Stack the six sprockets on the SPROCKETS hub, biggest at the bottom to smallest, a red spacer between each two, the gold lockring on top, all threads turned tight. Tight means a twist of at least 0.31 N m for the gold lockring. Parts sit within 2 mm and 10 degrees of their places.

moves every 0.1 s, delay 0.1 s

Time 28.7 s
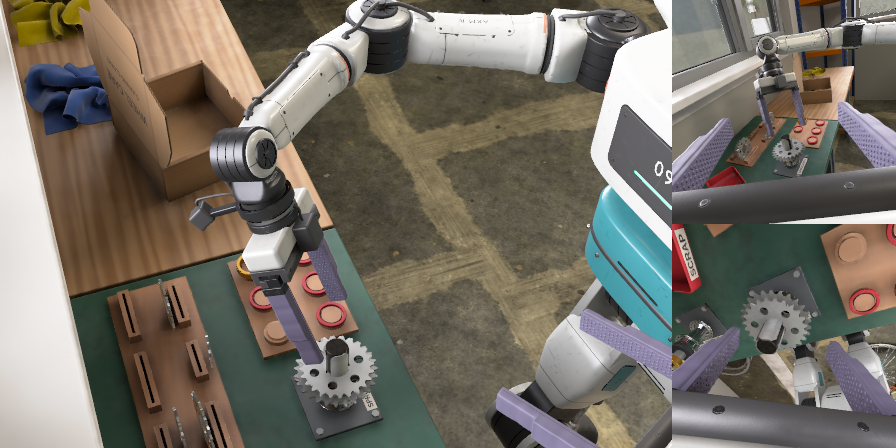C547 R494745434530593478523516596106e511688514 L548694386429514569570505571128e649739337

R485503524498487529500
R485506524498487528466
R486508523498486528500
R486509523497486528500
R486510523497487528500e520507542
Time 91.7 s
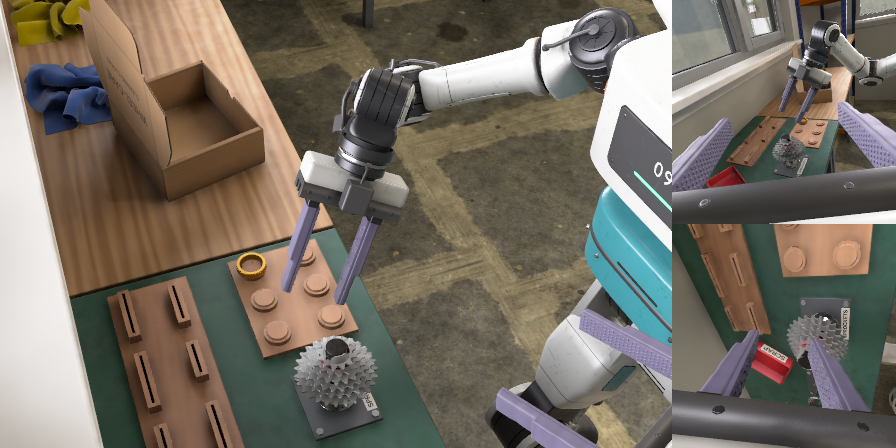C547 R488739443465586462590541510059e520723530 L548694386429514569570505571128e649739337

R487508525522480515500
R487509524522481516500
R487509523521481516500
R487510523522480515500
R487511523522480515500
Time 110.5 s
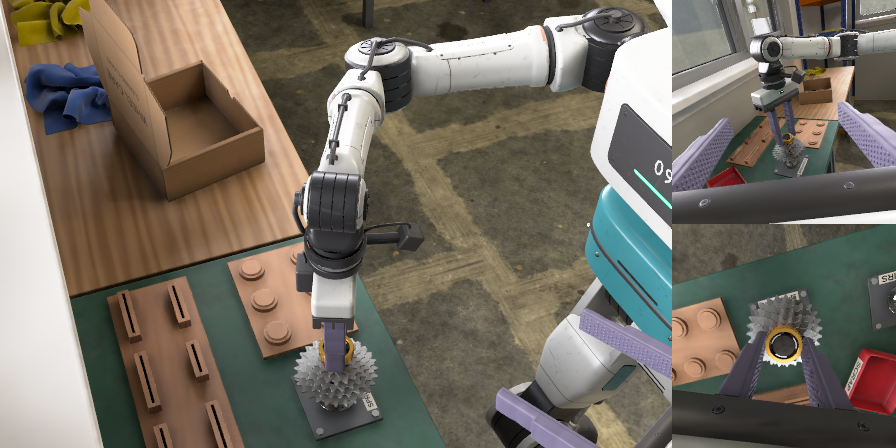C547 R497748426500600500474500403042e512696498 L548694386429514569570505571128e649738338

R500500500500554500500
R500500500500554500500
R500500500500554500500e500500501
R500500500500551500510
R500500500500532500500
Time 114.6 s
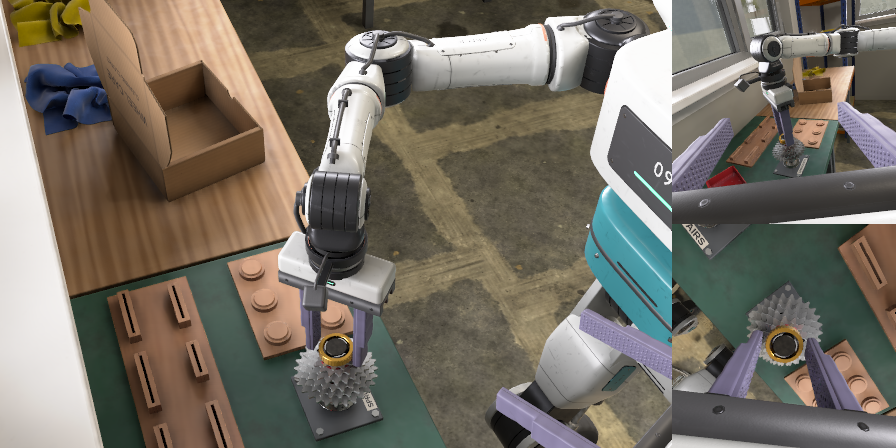C547 R497748426500600500409500540052e511693499 L548694386429514569570505571128e649739337

R500500500
hold
hold
hold
hold
R500500500500523500500e499497500
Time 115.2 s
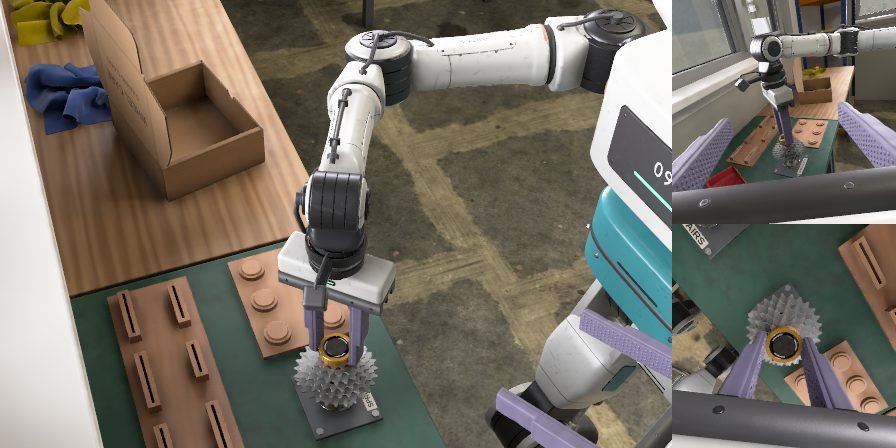C547 R497748426500600500409500541043e511693499 L548694386429514569570505571128e649739337

R500500500500546500490
R500500500500554500500
R500500500500554500500
R500500500500554500500e500501500
R500500500500555500500
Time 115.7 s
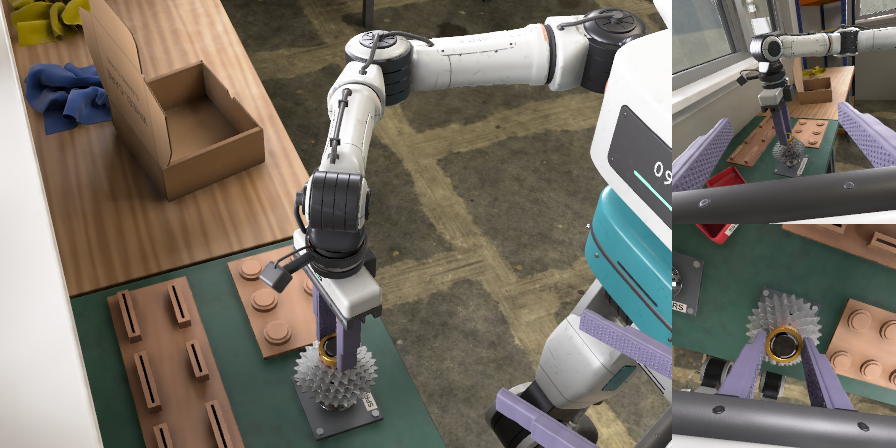C547 R497748426500600500470500595043e511693499 L548694386429514569570505571128e649739337

R500500500500555500500
R500500500500554500500e500500500
R500500500500554500500
R500500500500555500500
R500500500500555500500e500500501
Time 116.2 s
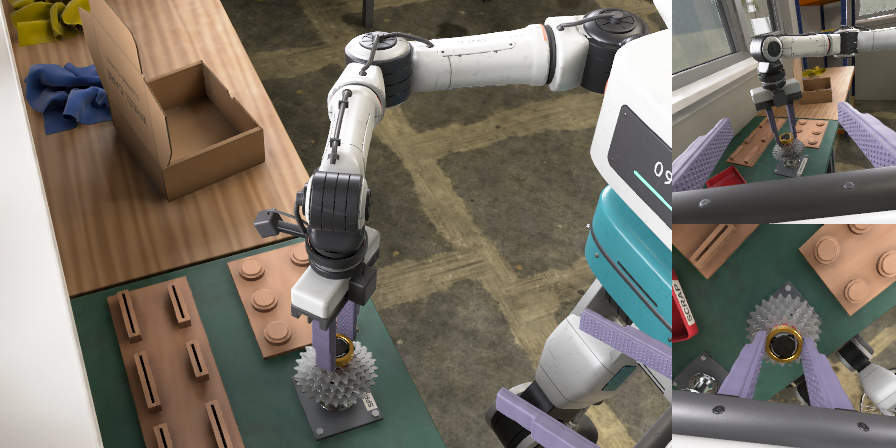C547 R497748426500600500566500575042e511694499 L548694386429514569570505571128e649739337

R500500500500554500500
R500500500500554500500
R500500500500555500500
R500500500500555500500e500499501
R500500500500554500500
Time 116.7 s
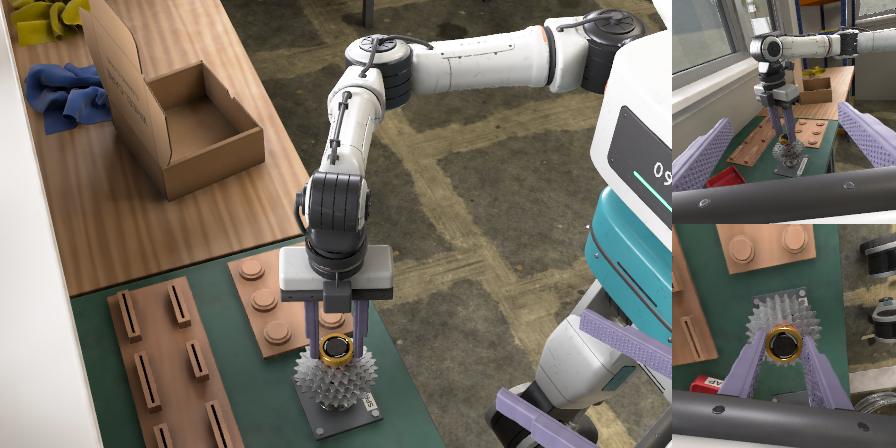C547 R497749426500600500600500492042e511695499 L548694386429514569570505571128e649739337

R500500500500554500500
R500500500500555500500
R500500500500555500500
R500500500500554500500e500500501
R500500500500554500500
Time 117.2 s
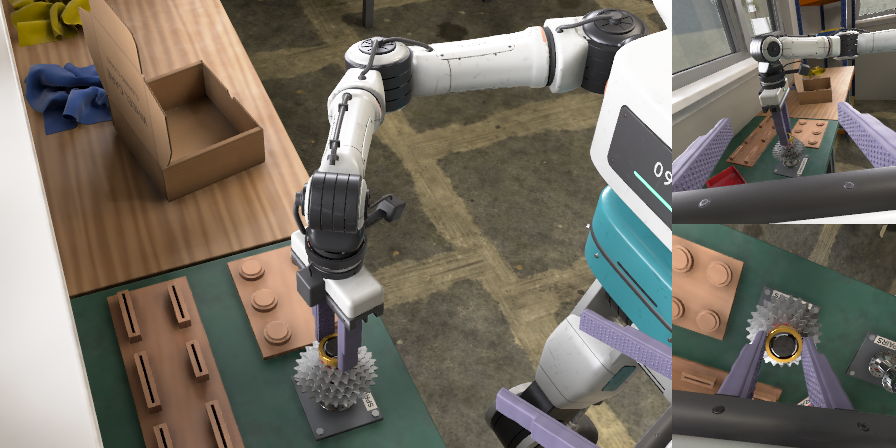C547 R497749426500600500544500410042e511696499 L548694386429514569570505571128e649739337

R500500500500555500500
R500500500500555500500
R500500500500554500500e500501500
R500500500500554500500
R500500500500555500500
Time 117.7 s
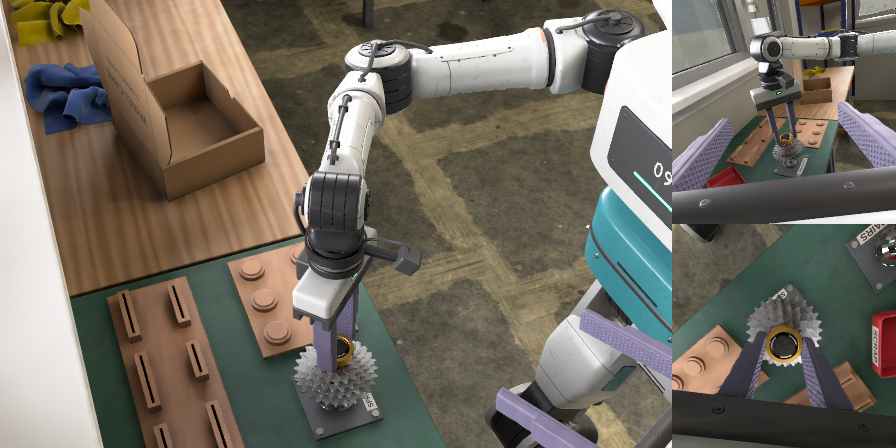C547 R497749426500600500439500421042e511697498 L548694386429514569570505571128e649739337

R500500500500556500500e500501500
R500500500500553500500
R500500500500484500500
hold
hold
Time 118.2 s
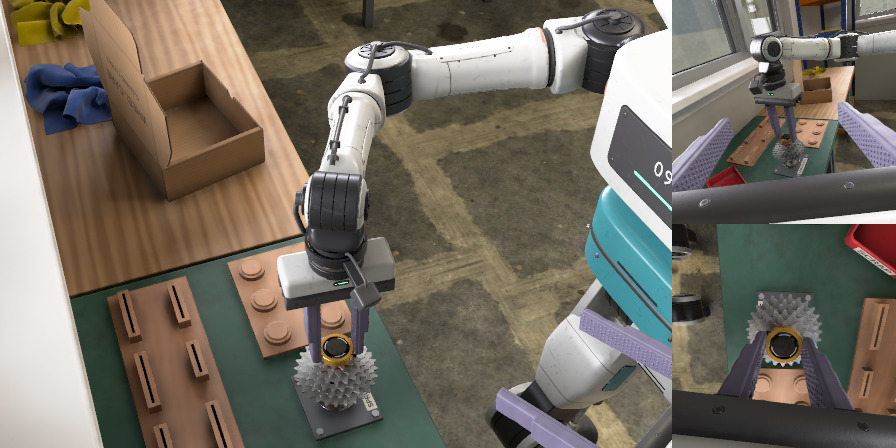C547 R497749426500600500410500457042e511697498 L548694386429514569570505571128e649739337

hold
hold
R500500500500506500500
R500500500500516500500
R500500500500525500500
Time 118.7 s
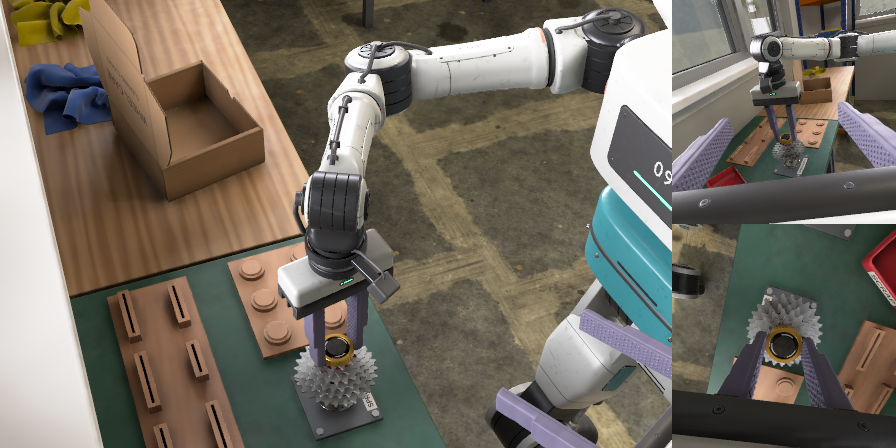C547 R497749426500600500410500457042e511697498 L548694386429514569570505571128e649739337

R500500500500526500500
R500500500500517500500
R500500500500509500500
hold
hold
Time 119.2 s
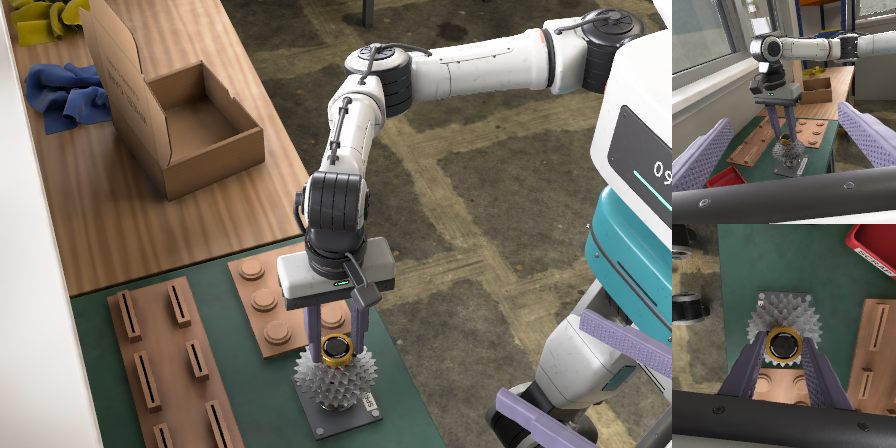C547 R497749426500600500403500476042e512698498 L548694386429514569570505571128e649739337

R500500500500505500527
hold
hold
hold
hold
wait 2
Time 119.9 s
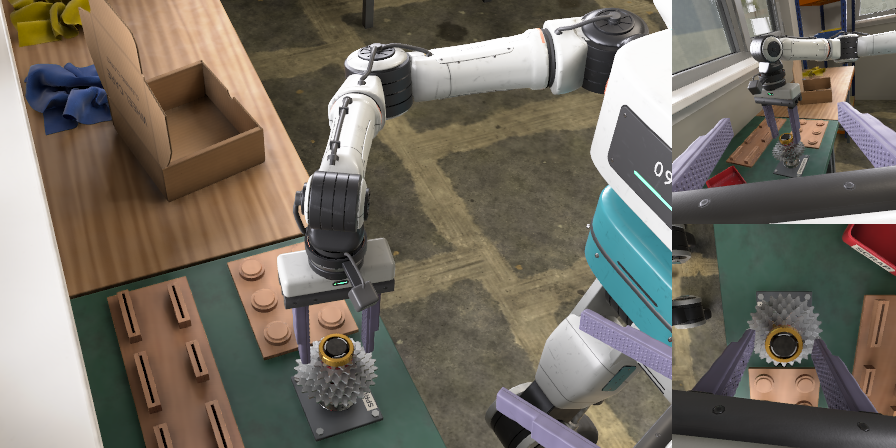C547 R497749426500600500402500479069e512698498 L548694386429514569570505571128e649739337

hold
R500491500
R501481500
R502473502498498502500e498480506
R504471504495496503500e498476516
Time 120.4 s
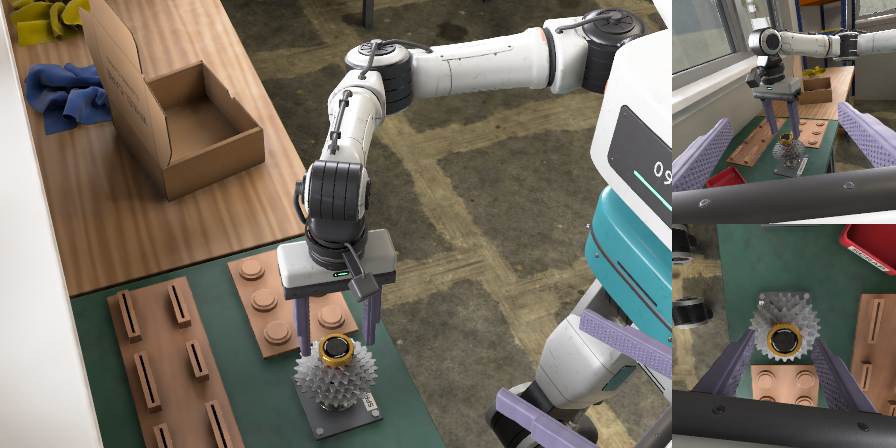C547 R498742426499600499402499479069e511693499 L548694386429514569570505571128e649739337

R509474507490492505500
R512481509487489508500
R514486511484487509500
R515488512483487509500
R514489511485488509500e507513543 Le500500499
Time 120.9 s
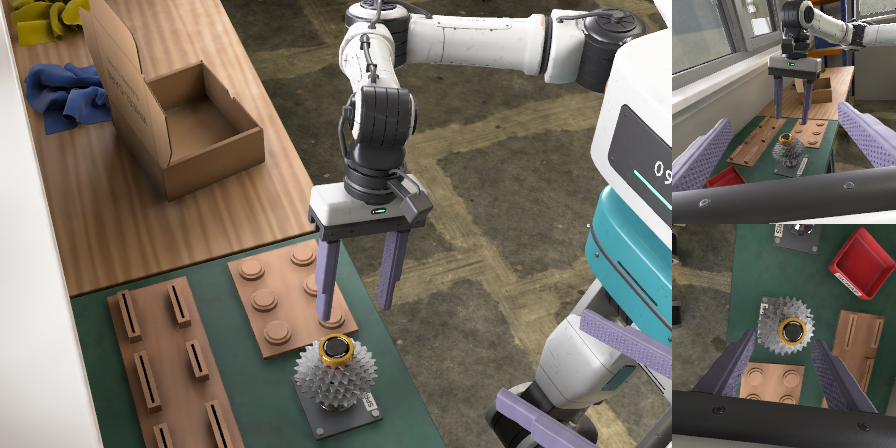C547 R503732431488596476409480464069e511692515 L548694386429514569570505571128e649739337

R512491509488489508500e508514534
R509493506491492505500e507509524
R507495504494495503500e505503517 Le500499501
hold
hold
